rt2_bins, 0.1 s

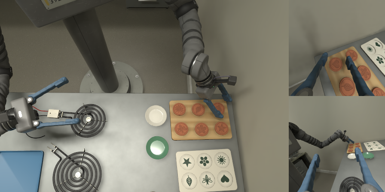R 406 -135 228, 7 100 -7, 99 -8 -13, 124. L 612 373 57, 59 37 -71, 53 -85 0, 65. Camera 683 -4 826, -30 14 -94, 43 90 0

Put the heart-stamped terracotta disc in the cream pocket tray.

0 128 128 128 128 128 128 0 127 128 123 128 128 128 121
